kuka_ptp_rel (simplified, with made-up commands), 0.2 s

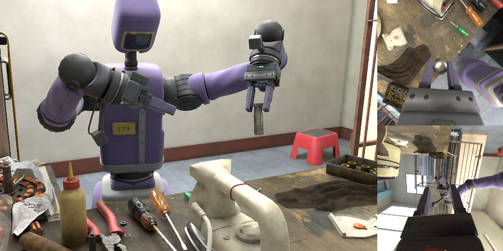R joints 101 7 -32 52 -78 93 117, 494 49 189, -14 89 -43, -95 -24 -18, 40. L joints -32 113 79 93 -71 81 -14, 462 252 185, 49 -29 -82, -64 -76 -12, 27. Torso joints 84. Camera 1248 -45 339, -96 18 -23, 18 98 1

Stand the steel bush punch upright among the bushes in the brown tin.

R: PTP_REL {A1 0.45, A2 0.22, A3 0.14, A4 -0.66, A5 0.21, A6 0.49, A7 -0.28}
L: PTP_REL {A1 2.32, A2 -3.97, A3 -2.08, A4 -3.40, A5 -2.47, A6 2.46, A7 0.44}
L: GRIP(0.0)
